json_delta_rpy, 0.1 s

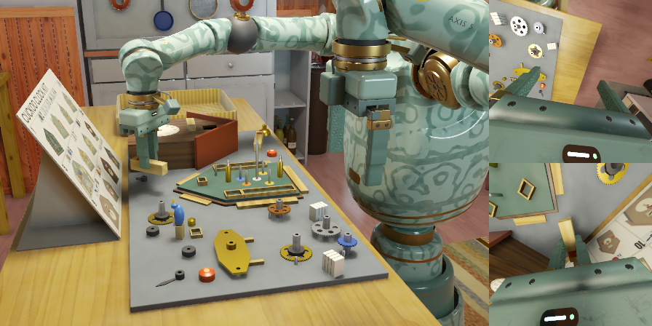R 625 -16 82, 0 0 -100, 63 78 0, 19. L 369 441 235, 0 0 -100, 0 100 0, 110. Base. Camera 641 1027 475, -20 -91 -36, -98 21 -1

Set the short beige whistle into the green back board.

{"right": {"position": {"x": -18.0, "y": -4.2, "z": 5.1}, "rotation": {"roll": 0.2, "pitch": -0.1, "yaw": 2.9}, "grip": 0.00}}
